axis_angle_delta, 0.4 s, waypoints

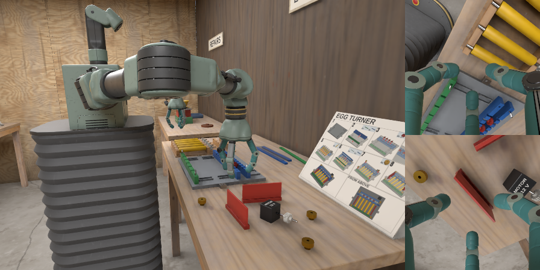R 419 -354 136, 0 -1 -100, 43 -90 1, 62, tips 0 -39 146, 34 19 147, -34 19 147. L 340 301 163, 0 0 -100, 47 88 0, 39, tips 0 27 146, 24 -14 147, -24 -14 146. Base. Camera 171 -1009 387, 22 95 -21, 97 -23 -2

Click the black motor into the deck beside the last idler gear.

right position: 8.4 -5.5 -6.9; rotation: 0.09 0.06 0.99 0.6; gripper: 6.2; thumb: 0.0 0.0 0.0; index: 0.0 0.0 0.0; middle: 0.0 0.0 0.0
left position: 0.0 0.0 0.0; gripper: 3.8; thumb: 0.0 0.0 0.0; index: 0.0 0.0 0.0; middle: 0.0 0.0 0.0
